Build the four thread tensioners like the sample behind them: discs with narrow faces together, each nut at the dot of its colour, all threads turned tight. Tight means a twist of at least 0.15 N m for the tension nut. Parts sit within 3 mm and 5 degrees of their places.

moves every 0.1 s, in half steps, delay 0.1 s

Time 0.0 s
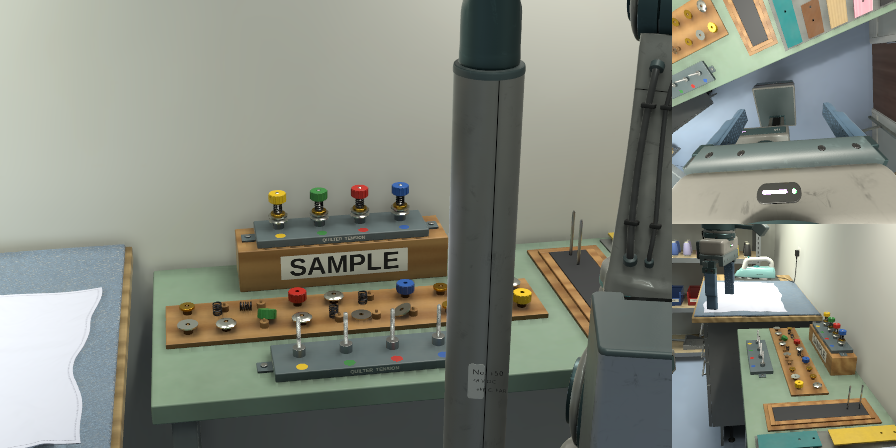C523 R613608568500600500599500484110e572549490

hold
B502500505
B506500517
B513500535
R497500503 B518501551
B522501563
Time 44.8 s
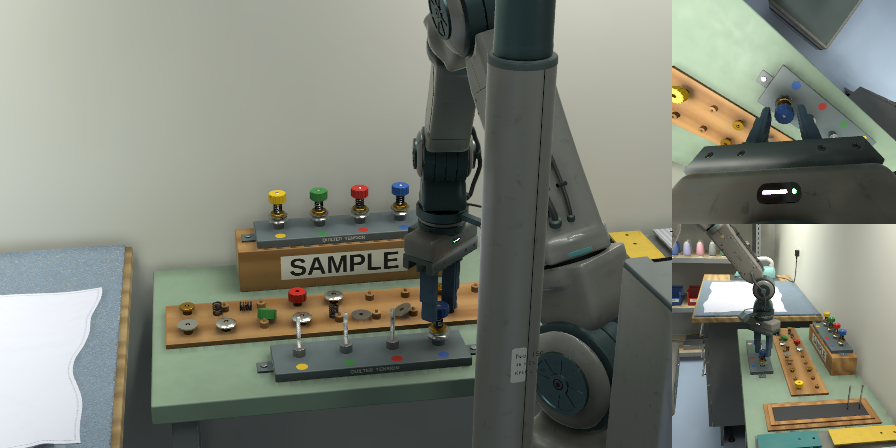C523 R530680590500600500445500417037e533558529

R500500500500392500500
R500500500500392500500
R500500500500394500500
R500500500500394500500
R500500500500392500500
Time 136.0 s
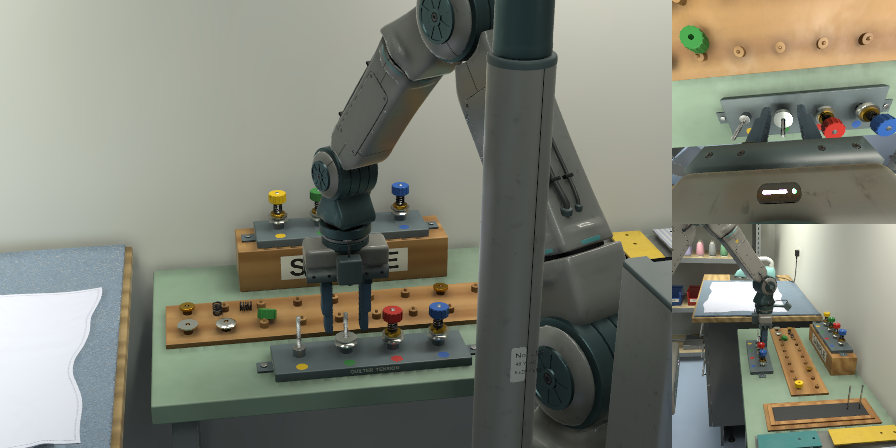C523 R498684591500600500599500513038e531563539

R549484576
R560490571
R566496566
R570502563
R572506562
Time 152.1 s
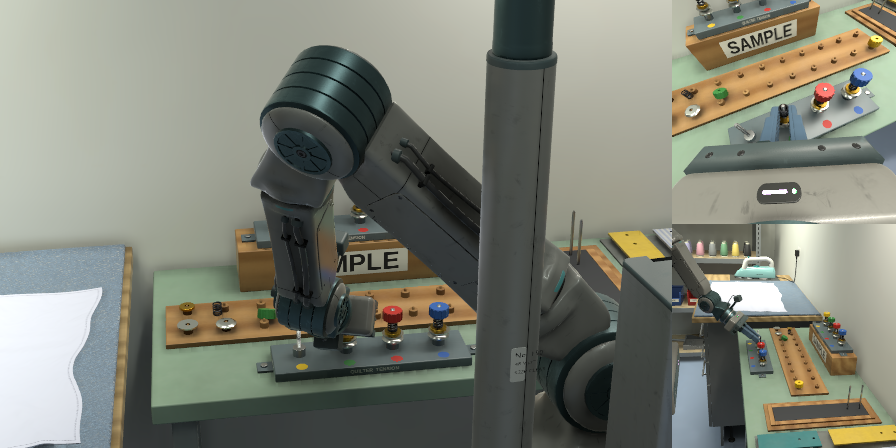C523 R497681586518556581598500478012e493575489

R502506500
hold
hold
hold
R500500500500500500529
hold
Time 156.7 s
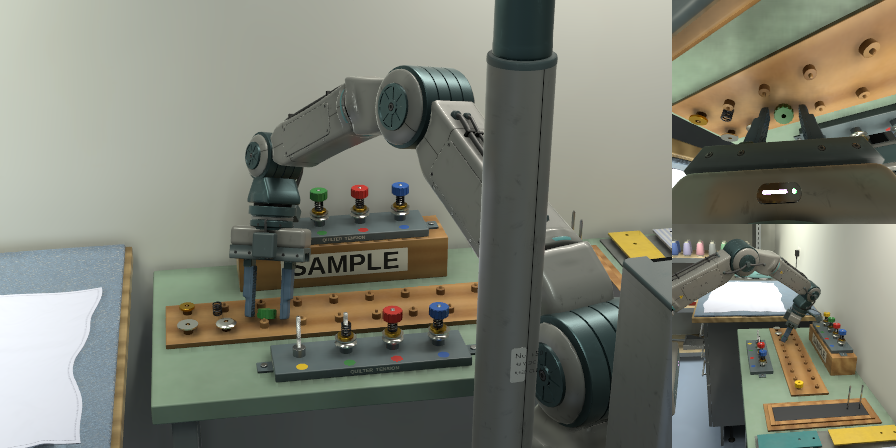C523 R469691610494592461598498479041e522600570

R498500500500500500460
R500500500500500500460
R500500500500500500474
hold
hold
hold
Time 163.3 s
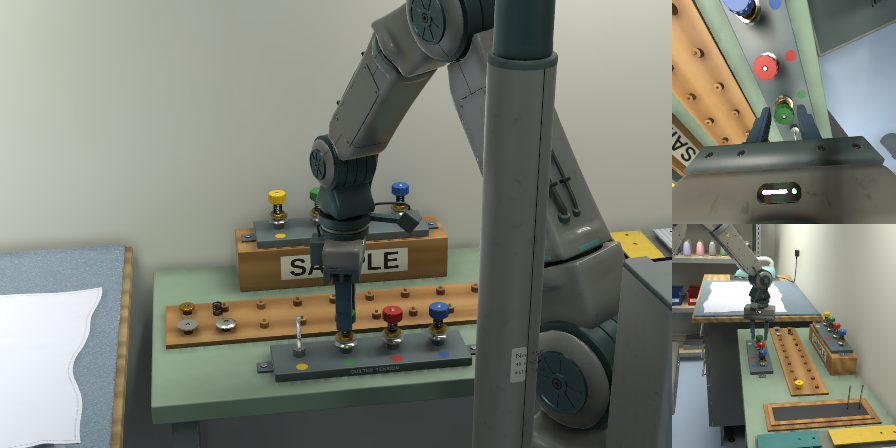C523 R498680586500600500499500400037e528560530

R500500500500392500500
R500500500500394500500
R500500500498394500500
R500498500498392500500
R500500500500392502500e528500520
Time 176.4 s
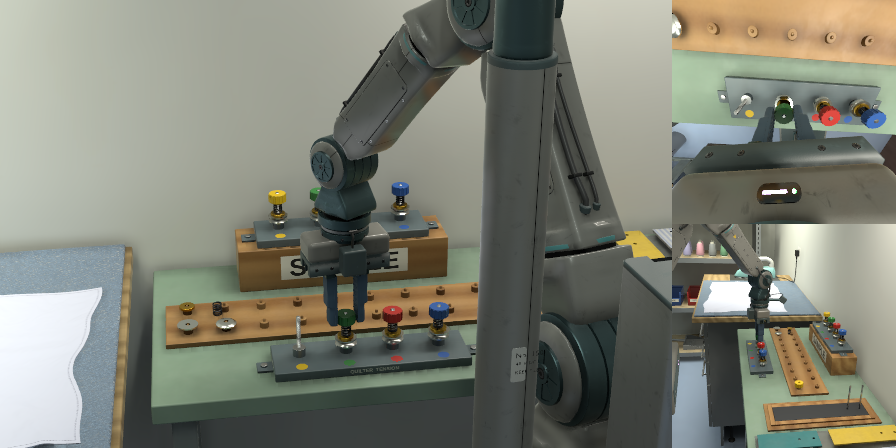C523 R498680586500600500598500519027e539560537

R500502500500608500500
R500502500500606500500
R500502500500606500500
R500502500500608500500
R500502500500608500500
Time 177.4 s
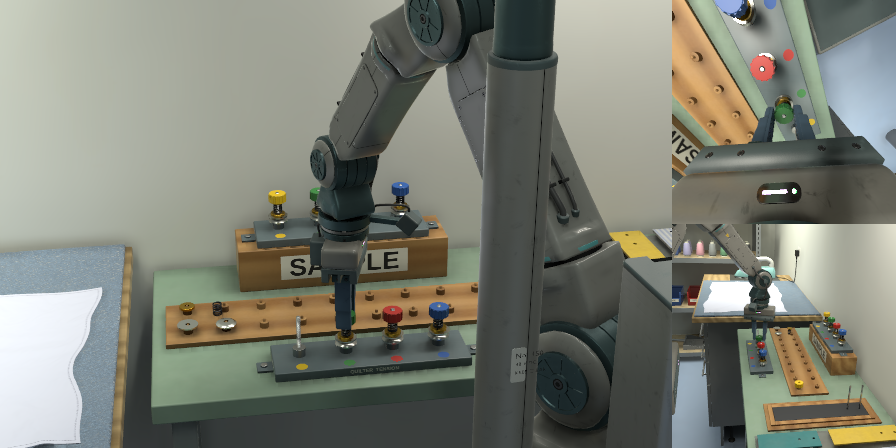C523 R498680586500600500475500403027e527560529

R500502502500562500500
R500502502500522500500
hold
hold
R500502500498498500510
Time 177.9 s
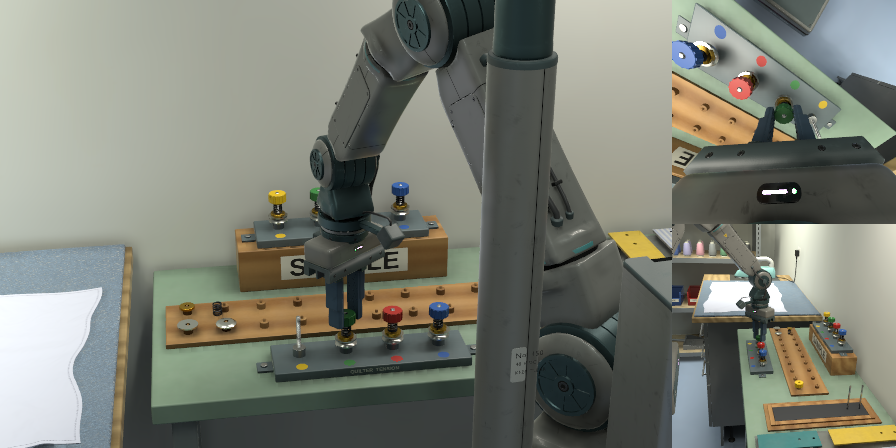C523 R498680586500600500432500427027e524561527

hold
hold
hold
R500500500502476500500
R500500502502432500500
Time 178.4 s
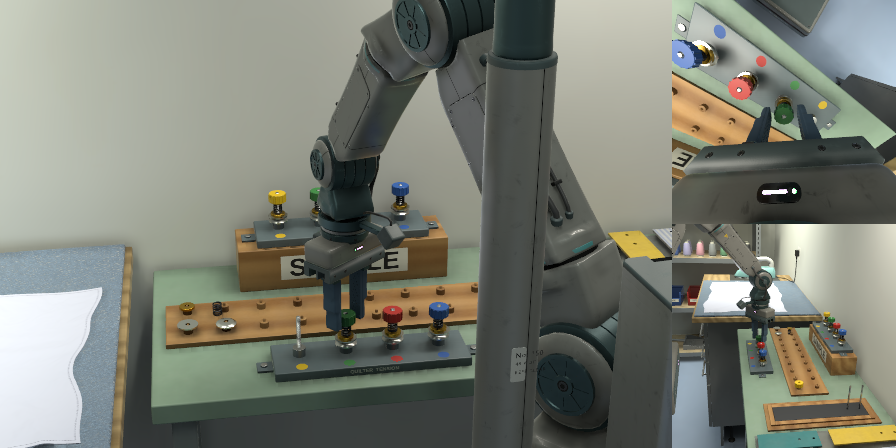C523 R498680586500600500433500426037e524561528

R502500501500402500500
R500498500500394500500
R500498498500394500500
R500500498500394500500
R500502500500394500500
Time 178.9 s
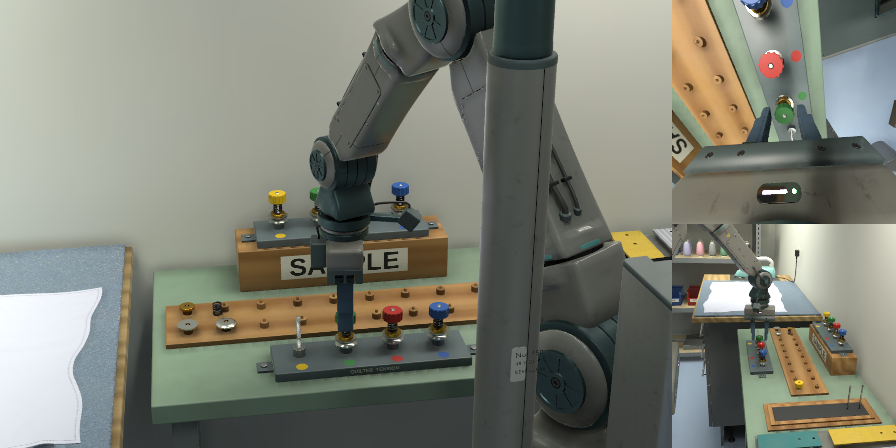C523 R498680586500600500509500400037e529560531

R500500500500392500500
R500500500500392500500
R500500500500394500500
R500500500500394500500
R500500500500392500500
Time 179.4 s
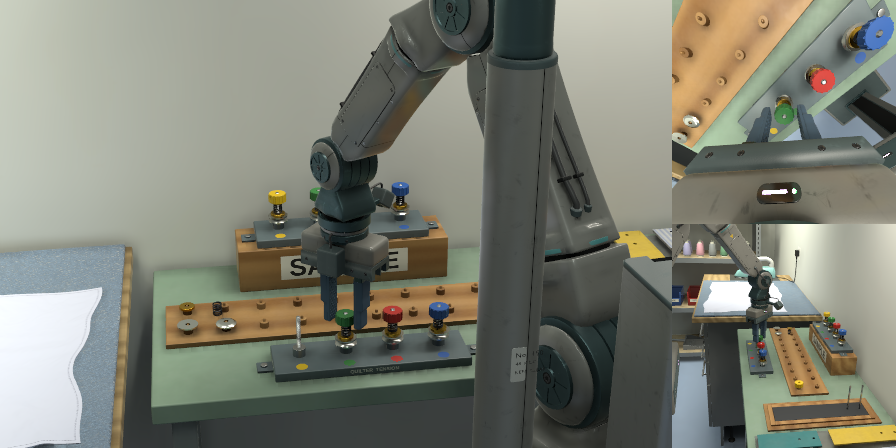C523 R498680586500600500589500455037e535560535

R502500500500392500500
R500500500500394500500
R500500500500394500500
R500500500500394500500
R500498500500392500500e528506522
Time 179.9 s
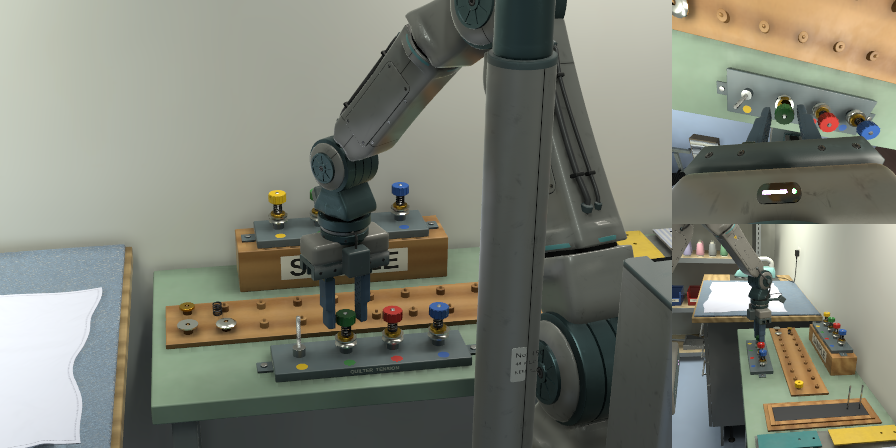C523 R498680586500600500586500551037e541561539

R500498500500392500500
R500500502500394500500
R500500500500394500500
R500500500500394500500
R502500500500394502500
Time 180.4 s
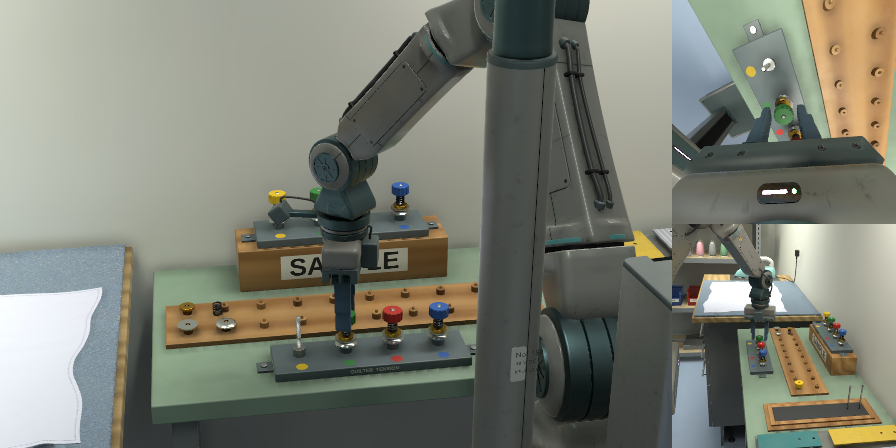C523 R498680586500600500502500600037e548563544

R500500500500392502500
R500500498500392500500
R500500500500394500500
R500500500500394502500
R500500500500394502500
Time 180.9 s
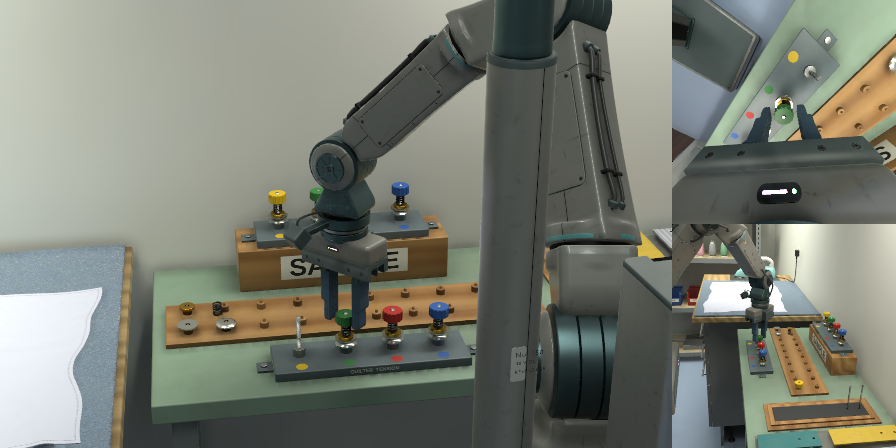C523 R498680586500600500417501555037e556566550

R500500500502394500500e537524530
R500500500502392500500
R502500500500392500500
R500500500500418500500
R500500500500462502500
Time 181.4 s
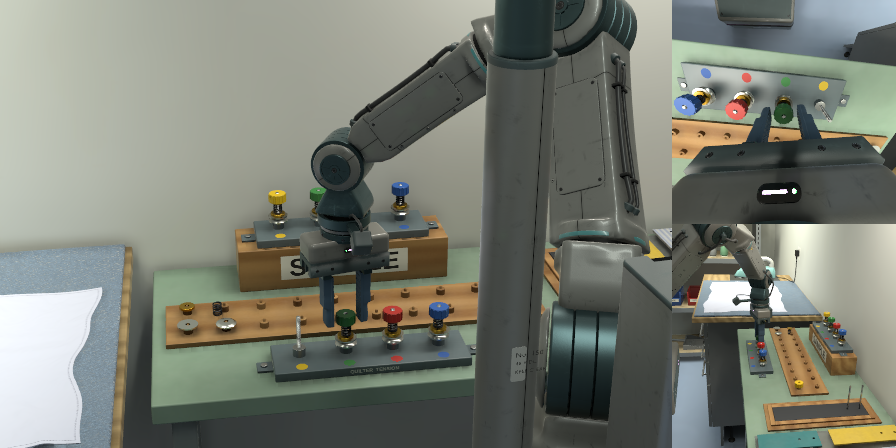C523 R498680586501600500409500458037e565572558

R500500500500490500500
hold
hold
R500500500500502500463
hold
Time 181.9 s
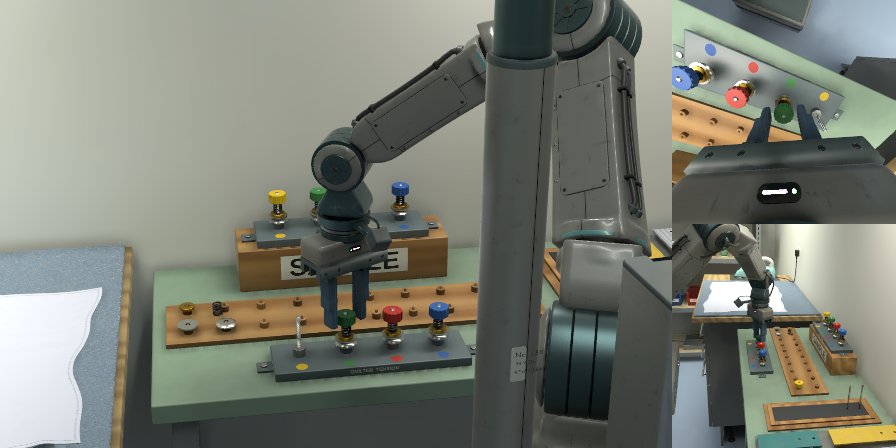C523 R498680586501600500418501443037e566574560

hold
hold
R500500500500524502500
R500500500500568500500
R500500500498600500500
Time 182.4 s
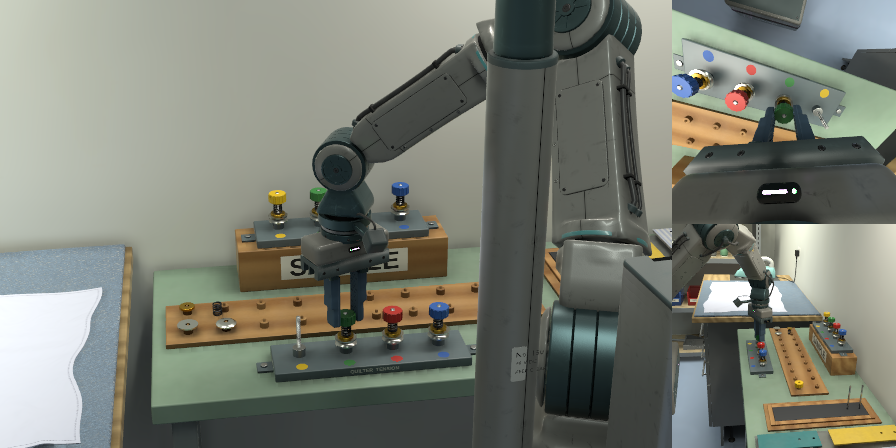C523 R498680586500600500410500456025e566573559

R500500500498608500500
R500500500498610500500
R500500500498610500500
R500500500498610499500
R500500500500610498500
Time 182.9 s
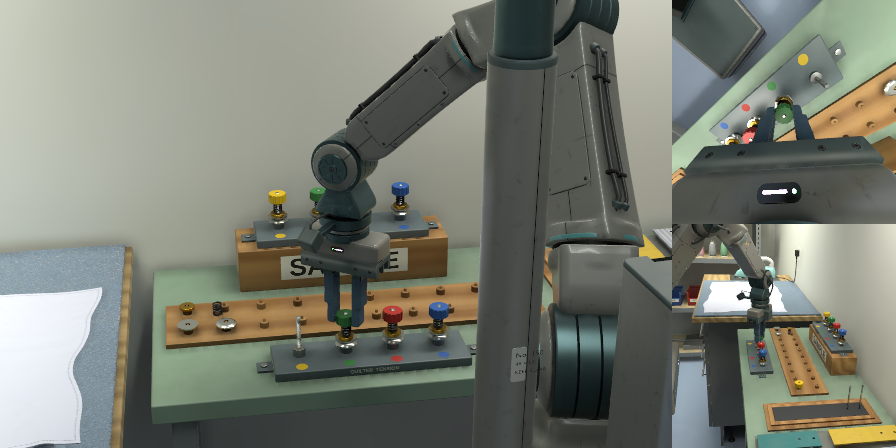C523 R498680586500600500415500553025e557566551

R500500500500610498500
R498500500500610498500
R498500500500610498500
R498502500498608500500
R498502500498608500500
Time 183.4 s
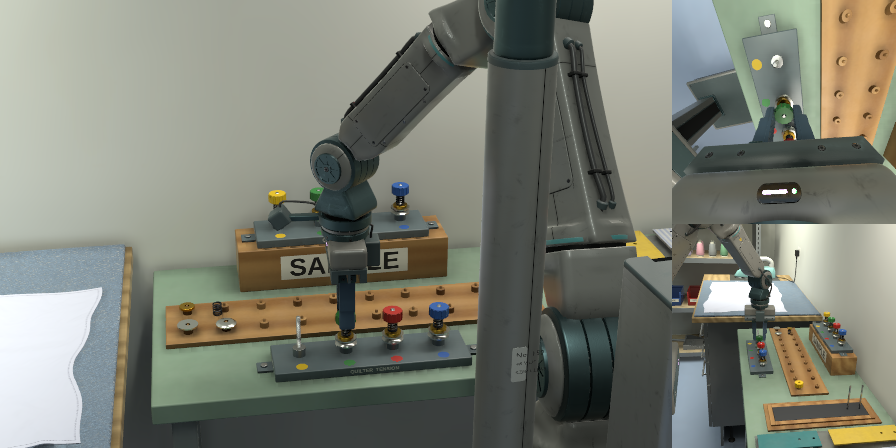C523 R498680586500600500503500600025e548562544

R498502500498610499500
R498502500498610499500
R500502500498610500500e481498488
R500502500500596500500
R500502500500572500500
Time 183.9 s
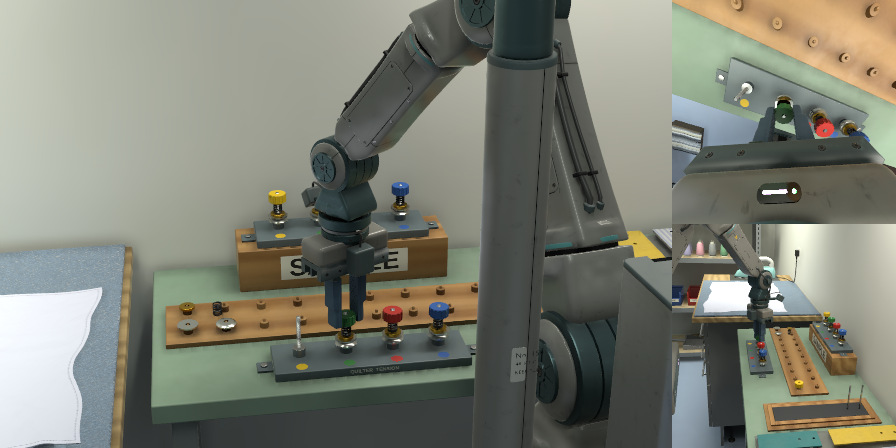C523 R498680586500600500587500549025e541561539

R500502500498556500500
R500502500498552500500
R500502500500550500500
R500502500500550500500
R500502500500550500500
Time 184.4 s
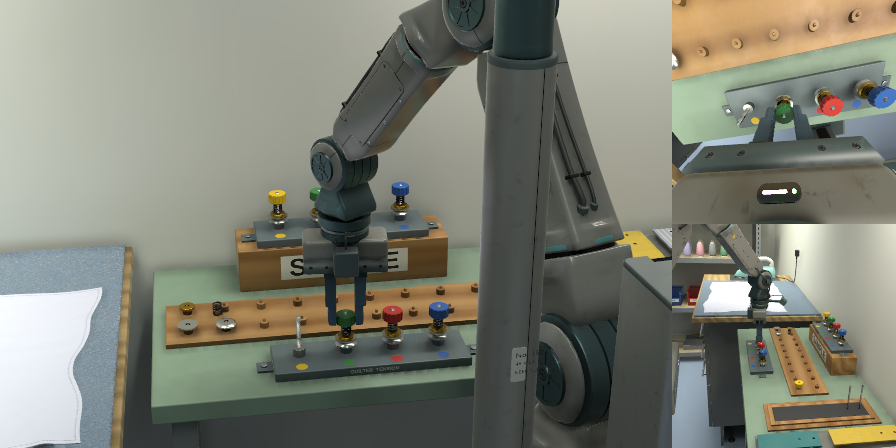C523 R498680586500600500600500498025e538560537

R500502500500550500500
R500502502498544500500
R500502502500530500500
R500502502500520500500
R500500500500496500500
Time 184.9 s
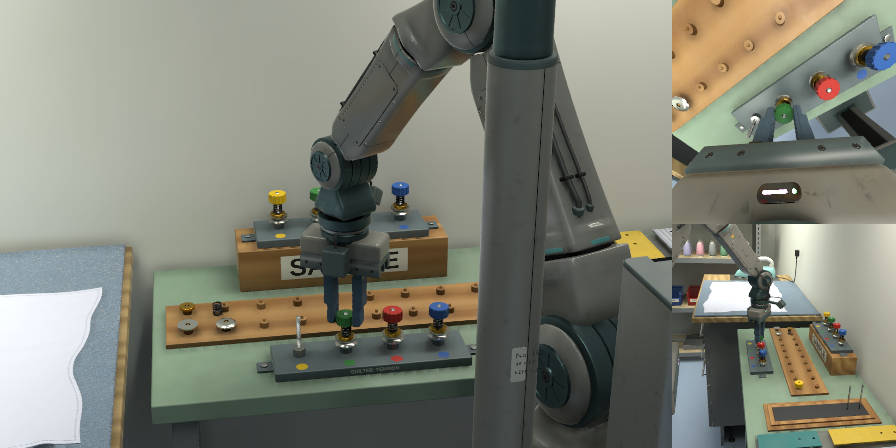C523 R498680586500600500593500463025e535560535

hold
hold
hold
hold
R500500500500498500517
hold
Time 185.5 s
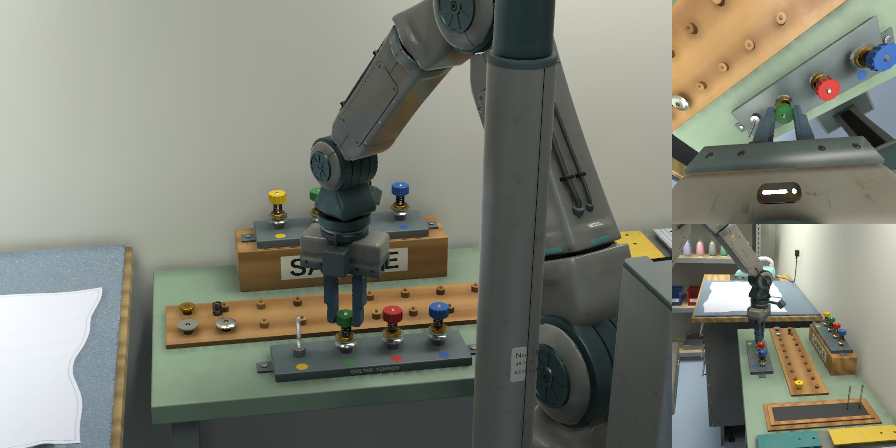C523 R498680586500600500594500465025e535560535

hold
hold
R501496506500498500500
R506486523500492500500
R500474541500486500500
R478468559500480500500
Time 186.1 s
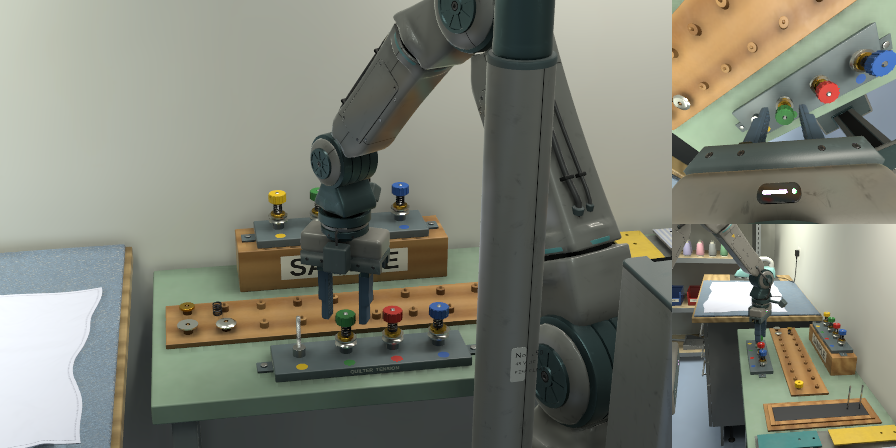C523 R498679588500600500595500468042e536560536

R449472565500476500500
R420490550500474500500
R402508529500474500500
R397520516500476500500
R397530510500476502500
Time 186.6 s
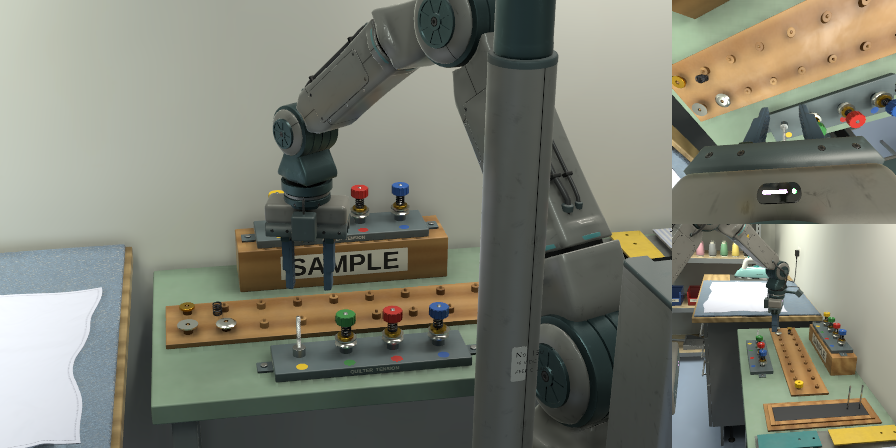C523 R482674601501600500599499489042e529568545

R399536507500476502500
R407538507500476502500
R428532508500480500500
R454524508500486502500
R481512505
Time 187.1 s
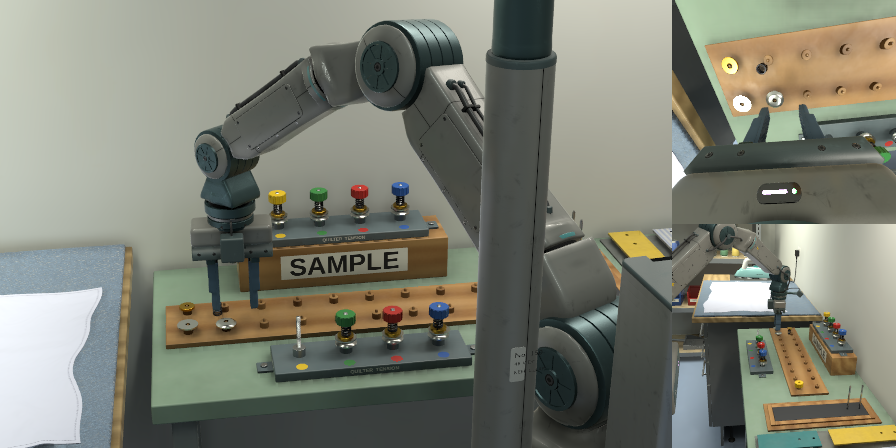C523 R457683604501600499599500511042e514582553

hold
R500498502502500500500
hold
R500500500
R500502500
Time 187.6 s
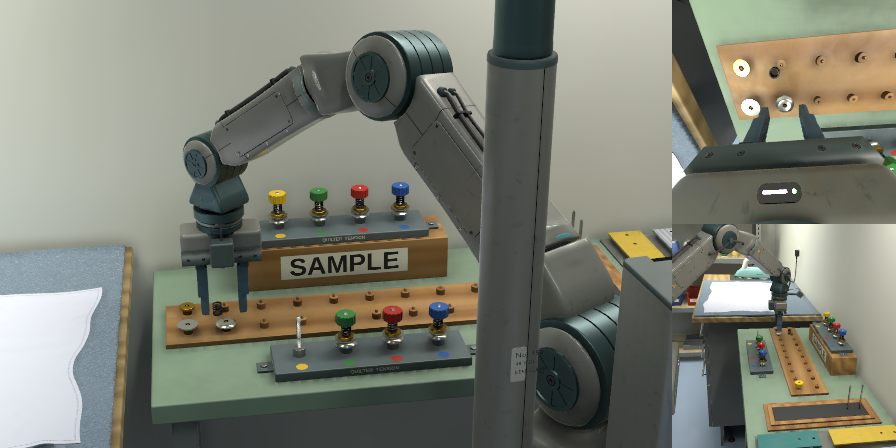C523 R454685605500600500599500514042e513584554

R500512502
R501522504
R503526503
R502524501
R500518500
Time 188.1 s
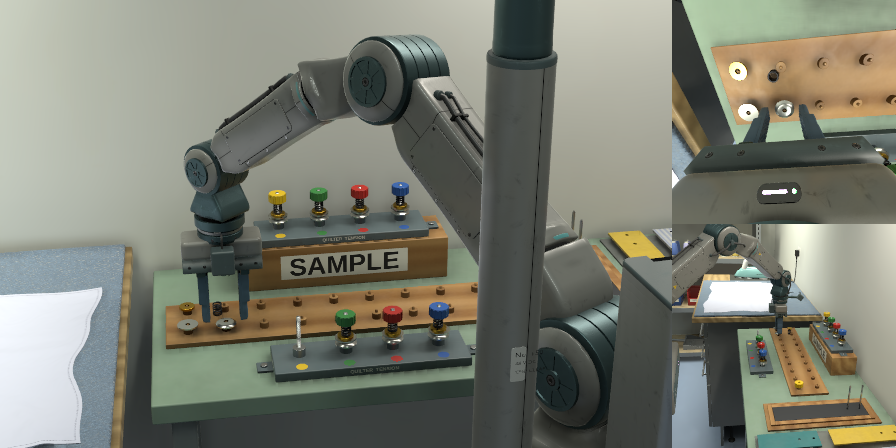C523 R455689605500600500599500514042e512586555

R500510500
R500504500
hold
R500500500500500500460
R500500500500500500460
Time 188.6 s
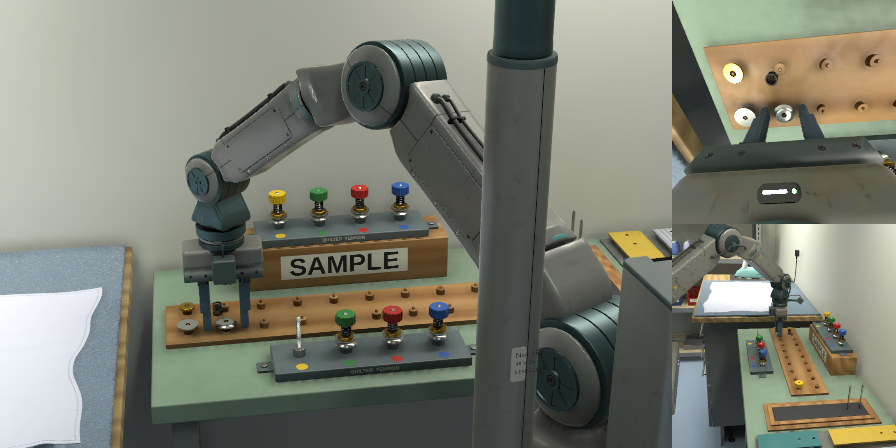C523 R455691605500600500599500514042e511588556

R500500500500500500490
R500500500500500500490
R500500500500500500490
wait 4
R500484500
R501466498
R508450492
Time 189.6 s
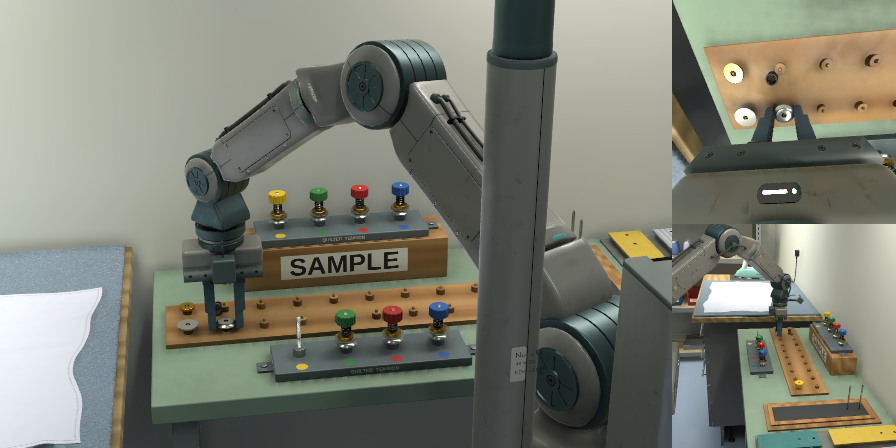C523 R455690605500600500599500514028e512587555

R521442484
R537442474
R552448462
R562464451
R567480448
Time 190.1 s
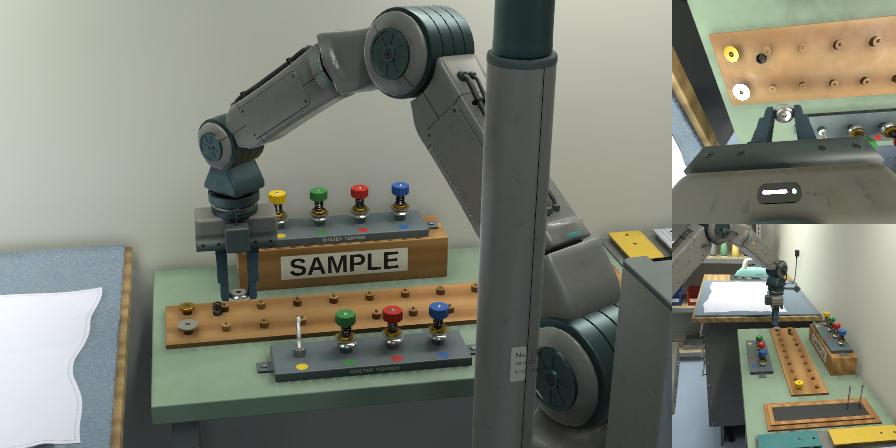C523 R462676599500600500599500514028e519575548

R569494445
R567502448
R554508459
R538510472
R519508485
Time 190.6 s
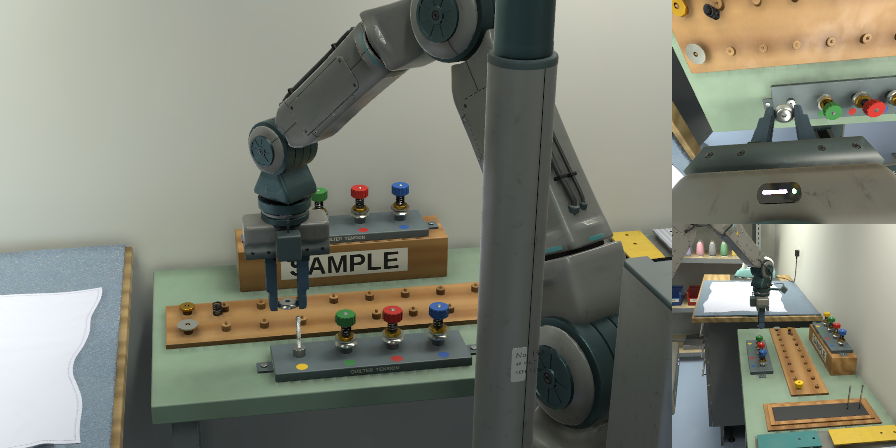C523 R479674586500600500599500514028e530563538

hold
R500500500
hold
hold
R500504500
R500510500500502500500
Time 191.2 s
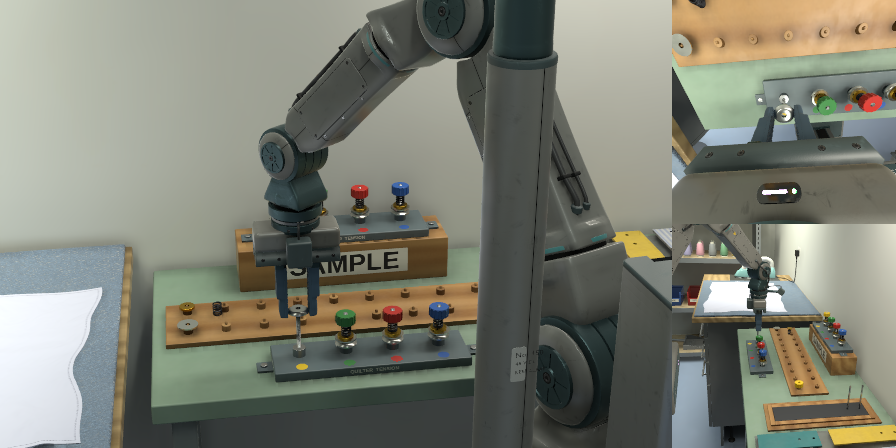C523 R482676584500600500599500514028e531562536

R500516500
R500520500
R500528500
R500536500
R502540500
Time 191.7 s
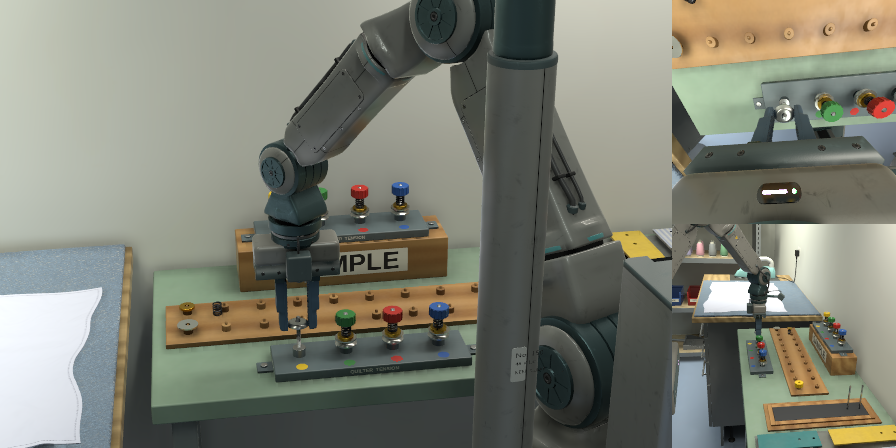C523 R481682584500600500599500513028e529564539

R502538500
R500528500
R498516500
hold
hold
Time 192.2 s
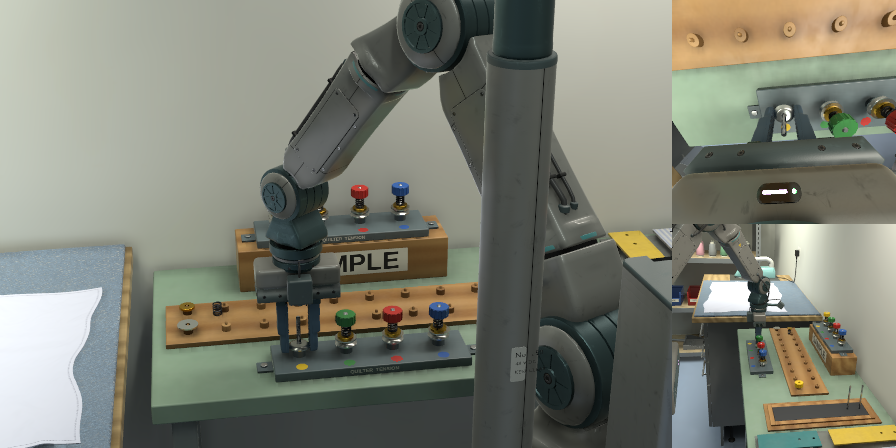C523 R481689584500600500599500513028e526567542

hold
R502500500500500500514
hold
hold
hold
R494494510
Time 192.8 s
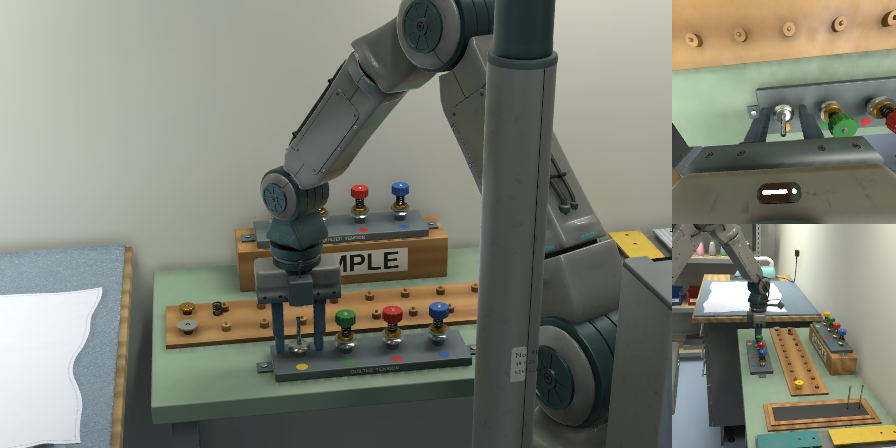C523 R482689584500600500599500513042e526567542

R484484527
R463478541e495516522
R434476548e478530528
R413480549e459540527
R399486540
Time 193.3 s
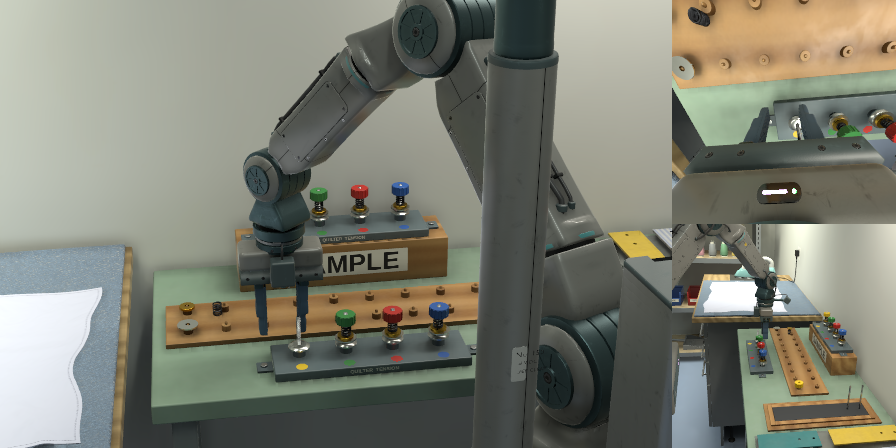C523 R474685592500600500599500513042e524571546

R395494533
R396500531
R408504528500500502500
R431508522
R458506515
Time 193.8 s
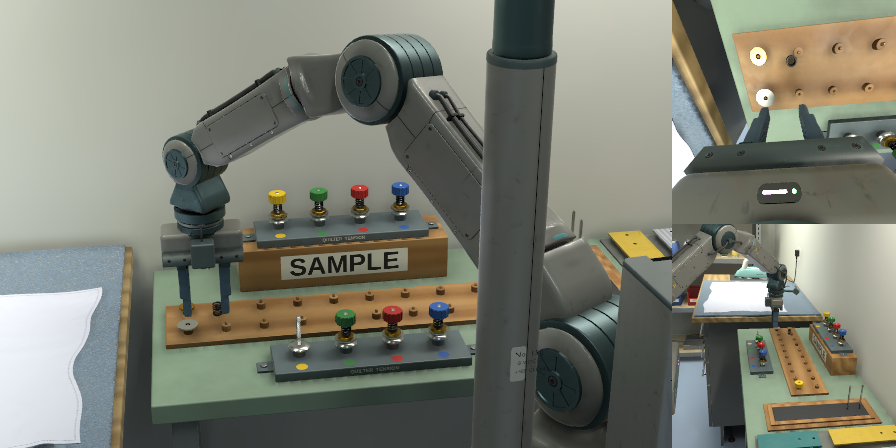C523 R446683601501600500599500513042e509587553

R483504506
hold
hold
hold
R500510500
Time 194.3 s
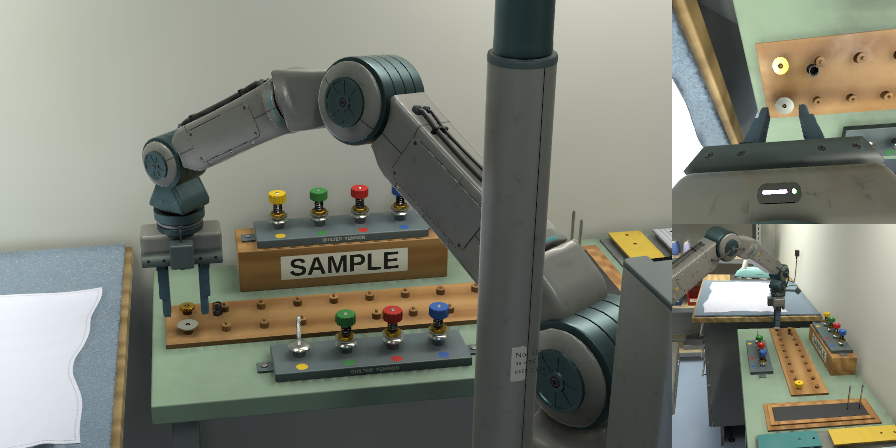C523 R441684603500600500599500513042e505591554

R500520502
R500526502
R500524502
R502518500
R502510500
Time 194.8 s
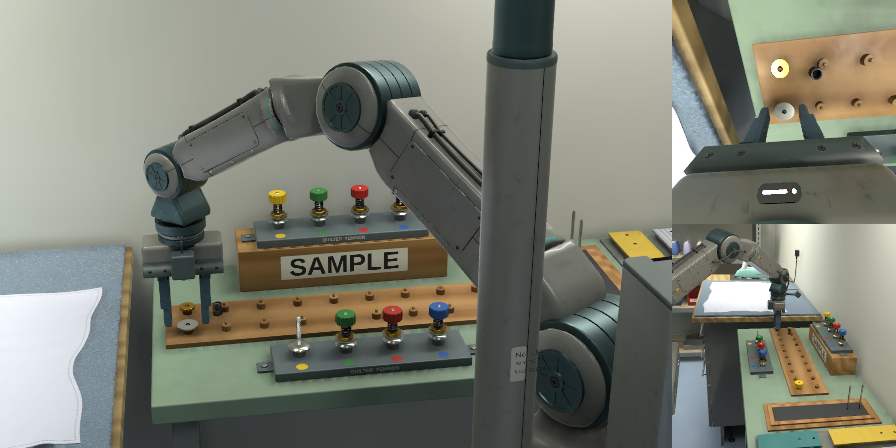C523 R441689604500600500599500513042e504594555

R500504500
hold
hold
R500498500500500500460
R500498500500500500460
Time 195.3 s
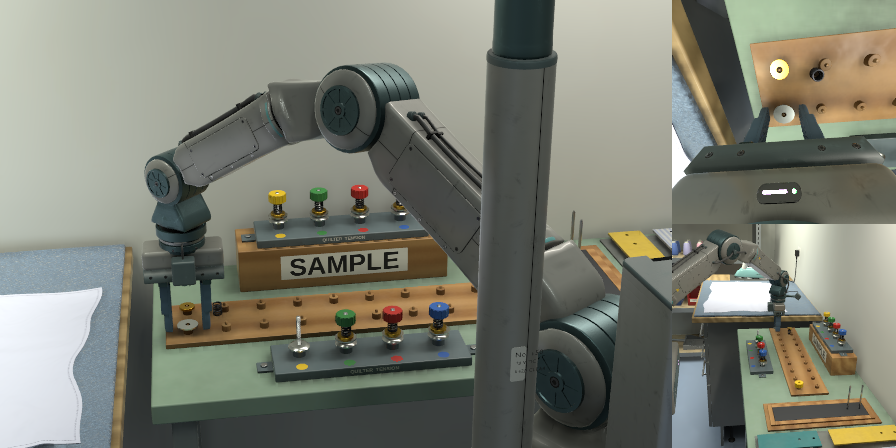C523 R441691604500600500599500513042e504594555

R500500500500500500472
hold
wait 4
R500484500
R503466497
R522452488
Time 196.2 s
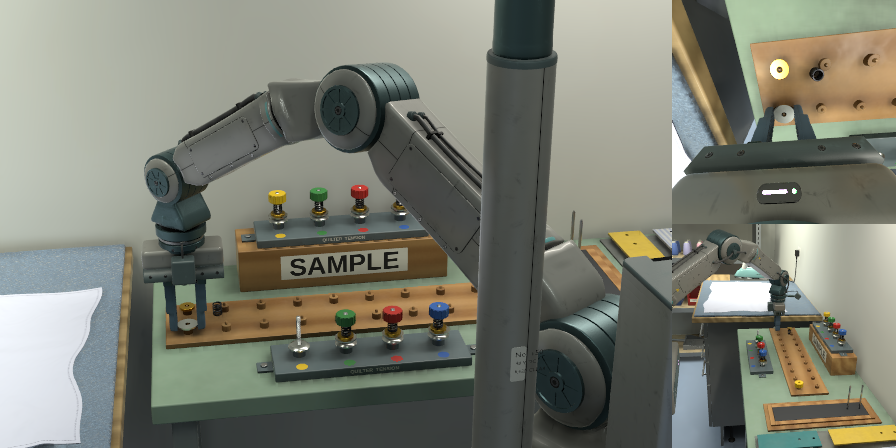C523 R441690604500600500599500513028e504594555

R546448480
R567448470
R581456463
R590468456
R594480455
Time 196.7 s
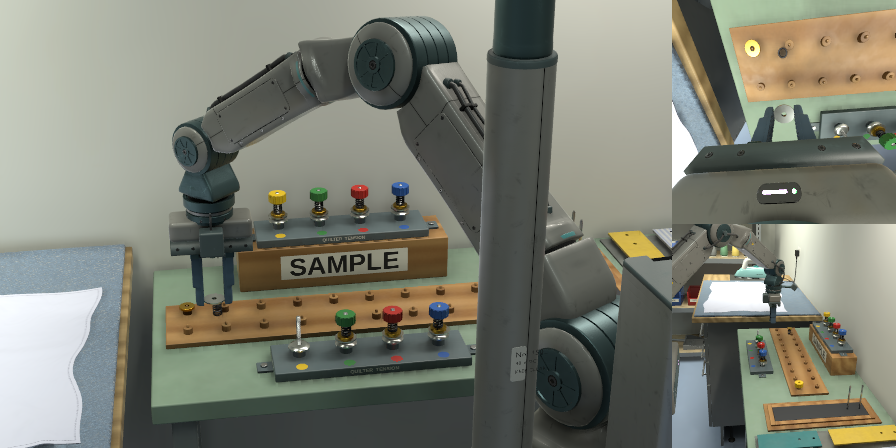C523 R454677597499600500599500513028e515577548

R594490455
R590496458
R573500465
R553504474
R526504487
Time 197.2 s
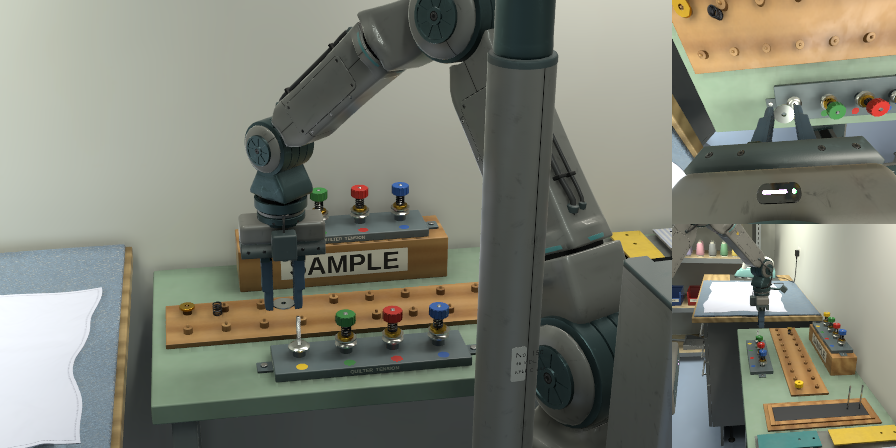C523 R478674586499600500599501513028e530563538

R508500498
R500500500
hold
hold
R500506500
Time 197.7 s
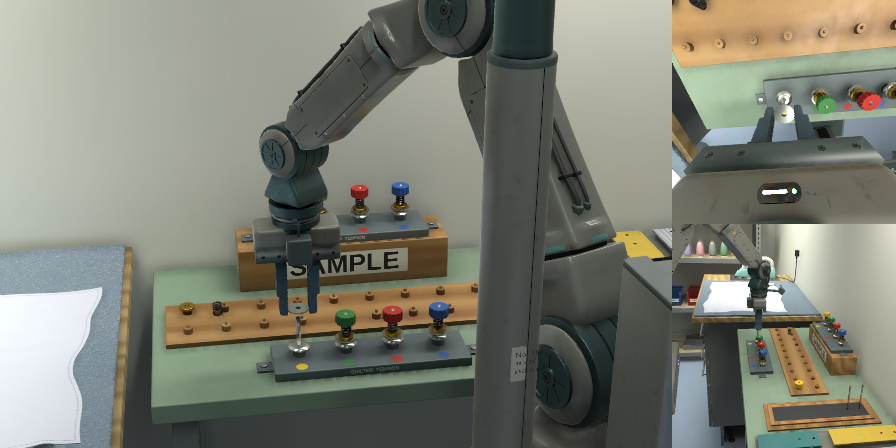C523 R482675584500600500599500513028e532562536

R500512500
R500516500
R500518500
R500526500
R500532500
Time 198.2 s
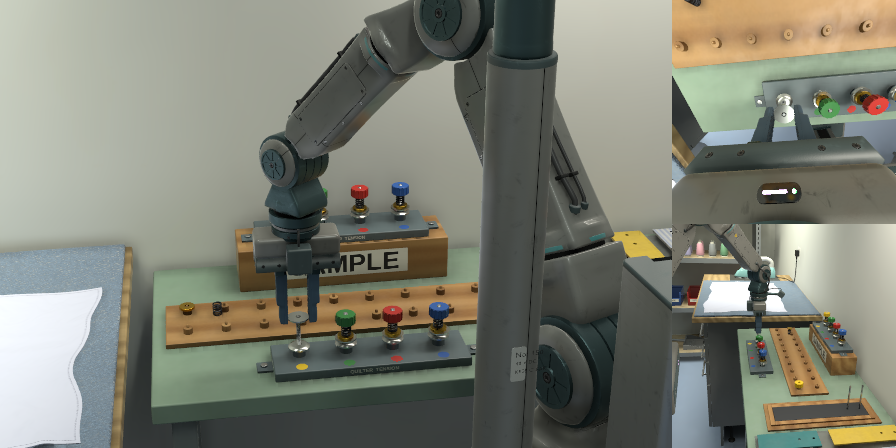C523 R481679584500600500599500513028e531563538

R500536500
R500532500
R502524500
R500514500
hold
